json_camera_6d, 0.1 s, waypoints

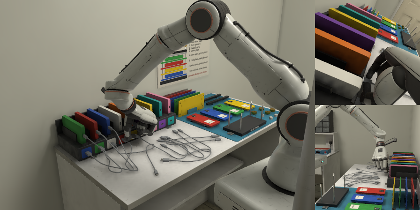R -88 140 1255, -15 87 47, 78 -19 60, 2, tips 23 49 154, 26 81 157, 9 64 89, -15 62 79, -31 60 72. Base. Camera 572, -2 -94 -34
{"arm": {"position": [-0.088, 0.140, 1.255], "rotation": [-0.609, -0.454, 0.651, 0.779, -0.188, 0.597], "gripper": 0.002, "thumb": [0.023, 0.049, 0.154], "index": [0.026, 0.081, 0.157], "middle": [0.009, 0.064, 0.089], "ring": [-0.015, 0.062, 0.079], "little": [-0.031, 0.060, 0.072]}, "base": [0.000, 0.000, 0.000]}

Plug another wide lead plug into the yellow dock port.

{"arm": {"position": [-0.089, 0.141, 1.257], "rotation": [-0.609, -0.453, 0.651, 0.779, -0.190, 0.597], "gripper": 0.000, "thumb": [0.026, 0.060, 0.149], "index": [0.028, 0.070, 0.150], "middle": [0.009, 0.063, 0.088], "ring": [-0.015, 0.061, 0.079], "little": [-0.030, 0.059, 0.073]}, "base": [0.001, -0.001, 0.000]}
